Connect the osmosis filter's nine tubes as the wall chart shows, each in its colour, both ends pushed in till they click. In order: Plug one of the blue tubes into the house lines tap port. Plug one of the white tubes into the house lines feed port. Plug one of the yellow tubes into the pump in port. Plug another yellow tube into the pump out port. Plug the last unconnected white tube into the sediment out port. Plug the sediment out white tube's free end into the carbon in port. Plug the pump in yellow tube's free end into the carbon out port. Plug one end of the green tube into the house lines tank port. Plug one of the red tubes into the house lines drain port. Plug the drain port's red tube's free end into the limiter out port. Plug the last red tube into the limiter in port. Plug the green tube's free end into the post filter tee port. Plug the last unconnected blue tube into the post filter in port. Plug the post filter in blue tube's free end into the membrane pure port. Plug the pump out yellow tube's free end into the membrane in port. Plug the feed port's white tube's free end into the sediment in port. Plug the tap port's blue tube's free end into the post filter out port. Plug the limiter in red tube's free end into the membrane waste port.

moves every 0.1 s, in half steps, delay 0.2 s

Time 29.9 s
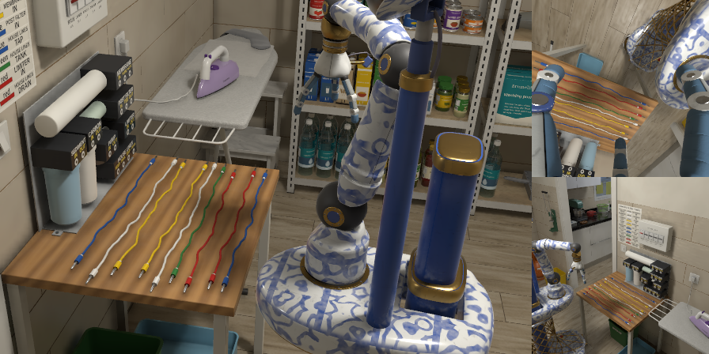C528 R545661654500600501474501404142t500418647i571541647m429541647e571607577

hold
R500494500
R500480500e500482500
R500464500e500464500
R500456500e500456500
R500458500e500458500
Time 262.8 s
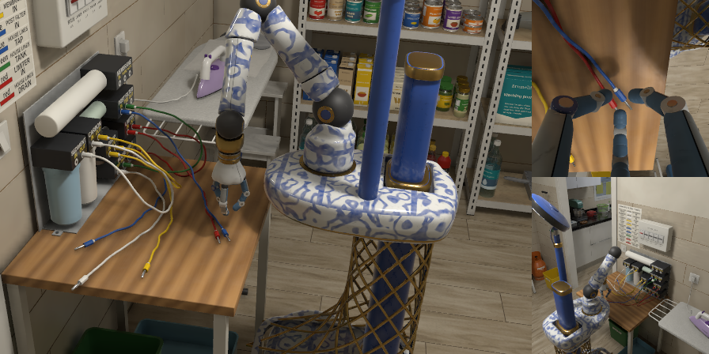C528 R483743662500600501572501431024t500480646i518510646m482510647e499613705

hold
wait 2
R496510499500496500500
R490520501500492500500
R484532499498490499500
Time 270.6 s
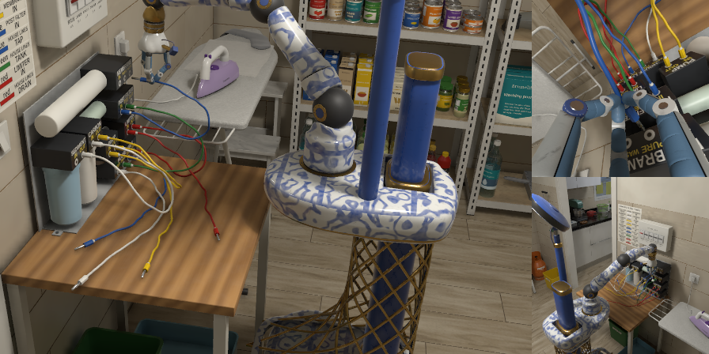C528 R422684748494600501405494470002t500492645i511505647m493500644e505619729

hold
hold
hold
hold
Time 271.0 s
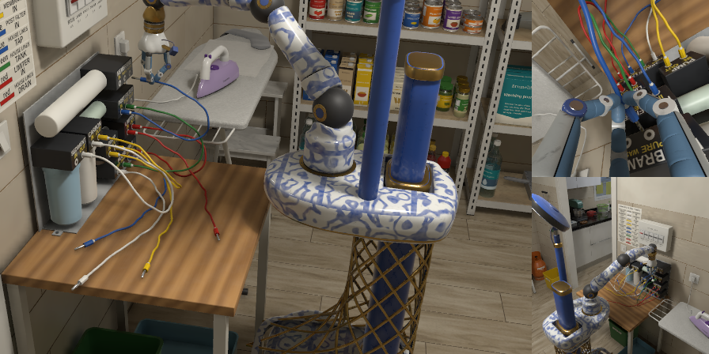C528 R422683748494600501405494470002t500491645i511505647m493500644e505619729

R499500502
R494502501t500507496i485492491m511497494
R489502502502496501500t500508496i484492491
R483504503502492501500
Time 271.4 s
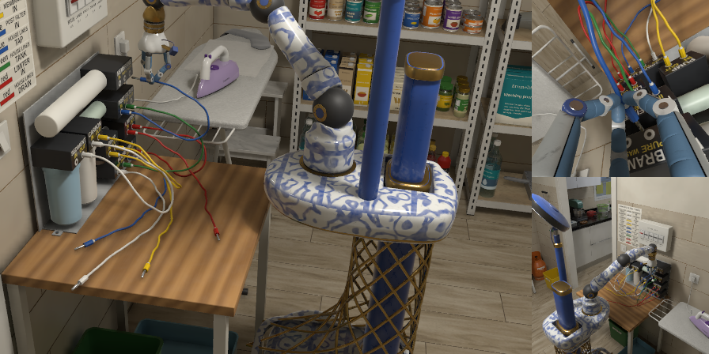C528 R421684748493600501405494470002t500491645i511505647m493500644e505620729

R481506504501492503500
R481504504
R483500503500498500500
R482496502
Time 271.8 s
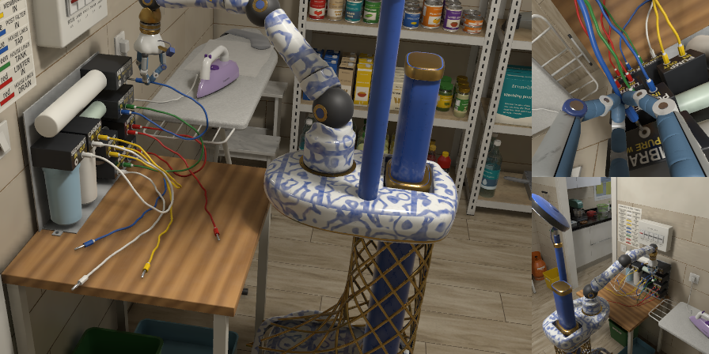C528 R417685749492600501406493466002t500491645i511505647m493500644e502623729

R479494503
R482496502
R487496501
R490498501t500505497i489495493m506500497
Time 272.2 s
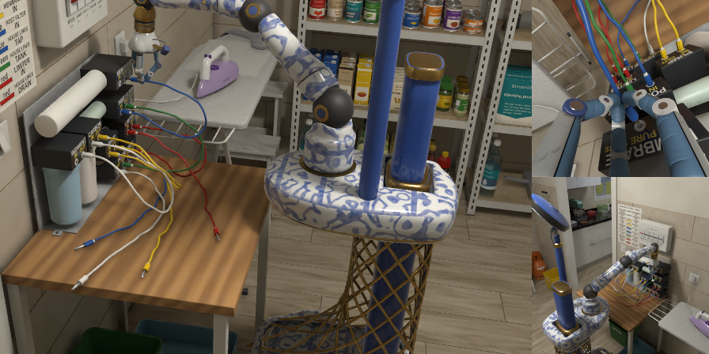C528 R414684749493600501407494465002t500491645i511504647m494500643e497627728

Rt500498500i497501497m497505501
R496500499t500493501i503504499m491508503
Rt500492502i504505500m490509504
R497500501t500492502m490510504
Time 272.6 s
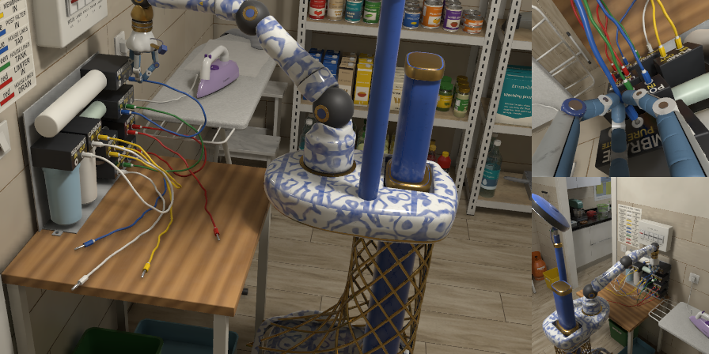C528 R412684750493600501407493465005t500488645i512505646m493501643e495628728

Rt500497501m493509503
Rm495506502
hold
Rm499502500
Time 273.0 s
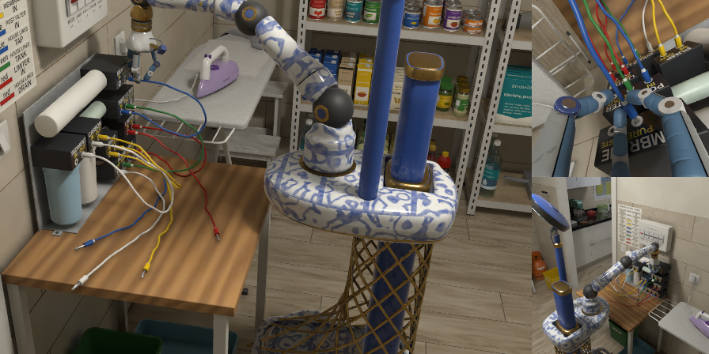C528 R412684750492600501407493465022t500482647i515509646m482511647e495628728

R500500500501500503500m501501500
R504500501503500517500m501500499
R511502498504500529500m502500499
R518502498505500537500m502499499
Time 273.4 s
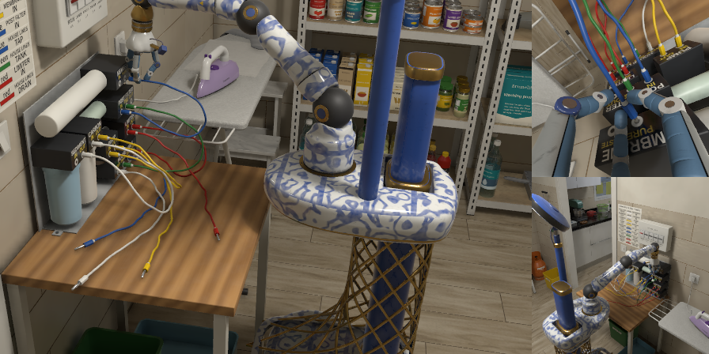C528 R412684750487599503407489465022t500482647i515509647m482511647e500624729

R517502497505500539500i500499500m502498500
R515504496506500538500m502497500
R515504496505500537500t500504499i498498500
R515504496505500537500i497499499m503498499
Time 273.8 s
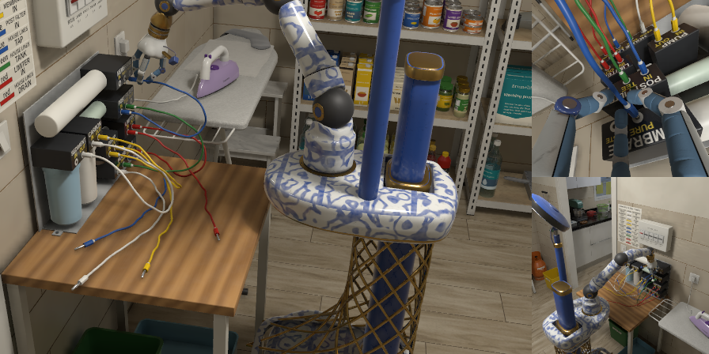C528 R414684749460591508413465464021t500482647i516509647m484510647e518611729

R515504496506500535500t500511495i487493493m513493493
R509502497503498524500t500518490i478487485m523487485
Rt500501500i499500500m501499500
Rt500503499i494496497m506496497
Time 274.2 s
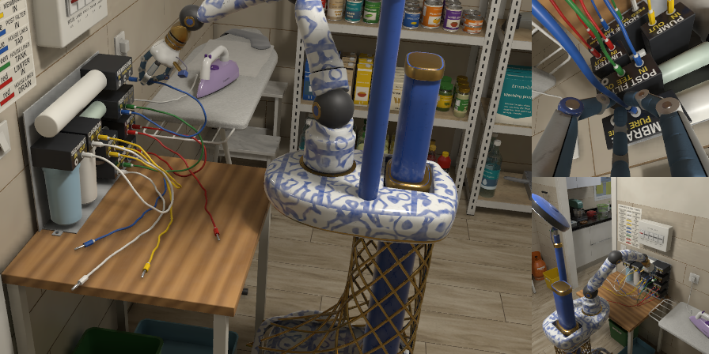C528 R416684748439579511424447462005t500490644i509506644m490506644e528605726

Rt500509495i486491491m514492491
Rt500519489i476486482m524486482
Rt500520488i475485480m526486480
R494498501
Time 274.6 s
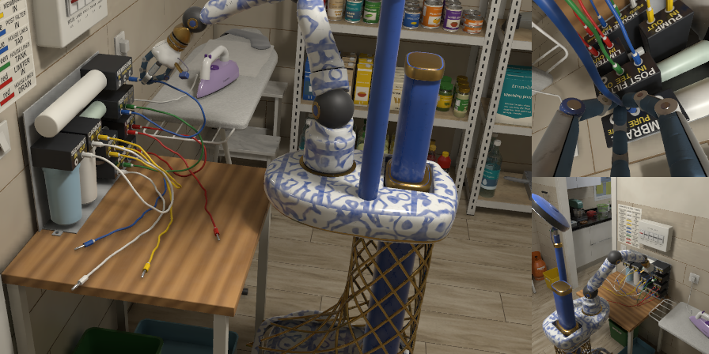C528 R416684748439579511424446462004t500491644i509506644m490505644e529605726

R487496501
R481496504i475485480
R478498504
R473500504t500519488
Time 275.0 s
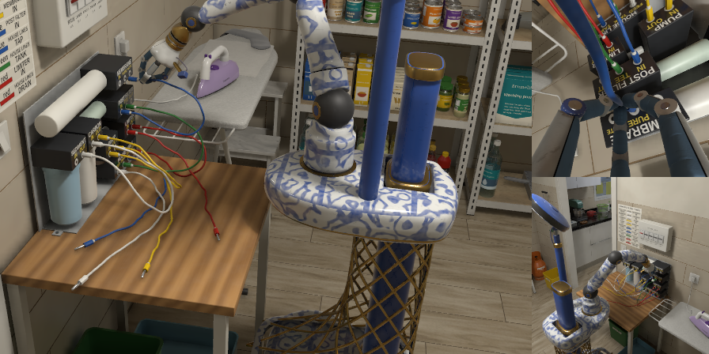C528 R415684749439579510424447462003t500491644i509506644m491505644e527606727

R471498504m525486480
R469500503
R474498502
R480500501
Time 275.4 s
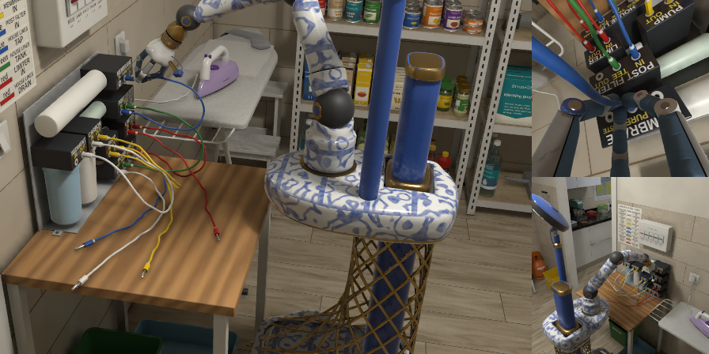C528 R411683750440579510424447462002t500491644i509504643m492503644e524607728

hold
Ri474488482m523489481
hold
hold
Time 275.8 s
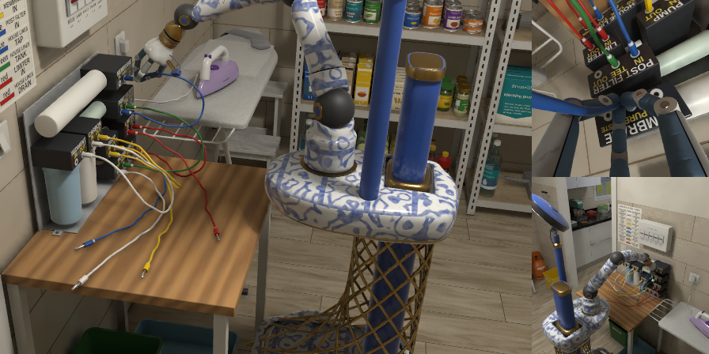C528 R411683750440579511424447462002t500490644i510503643m493502643e524608728

hold
hold
R488502499
R494502498i475488482m522489482
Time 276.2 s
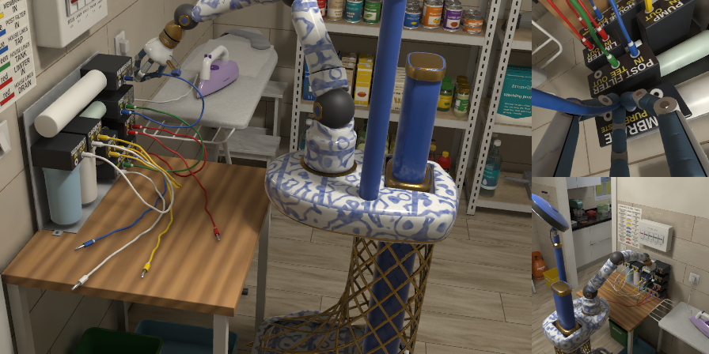C528 R410683750440579511424447462002t500490644i510503643m493502643e524608728

R499502497t500513492i481492489m516493488
R502502497t500500499i496500499m502501498
R501502498t500491502i506506503m491507502
Rt500490503i508508504m490509503
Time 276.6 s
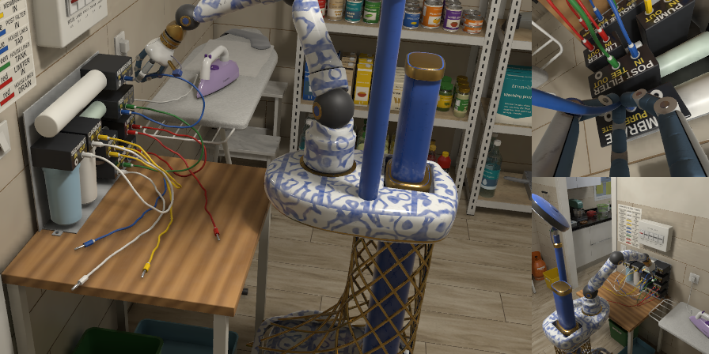C528 R411683749439579511424447462003t500490644i510503643m492502644e525607727

R500496500t500490502i509509504m489510504
R506490499t500495501i505504502m494505502
R521476497t500499500i501501500m499501500
R536464493m501499500e538480489
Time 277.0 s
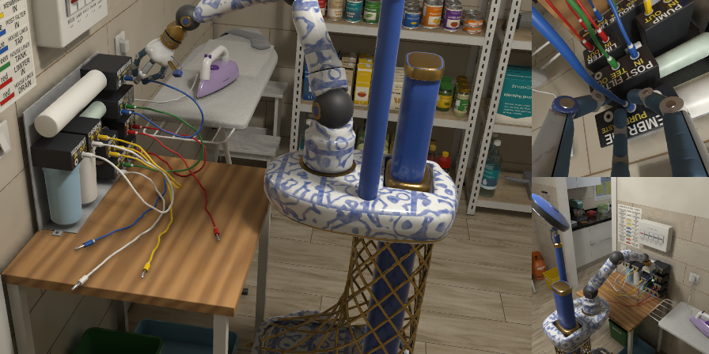C528 R412683749439579510424447462026t500478647i518511647m482511647e526606727

R545460487501498498500t500502500i499499500e547480488
R544466477501494496500t500501500e547482488
R535486454502488494500e534486489
R525508433506480492500
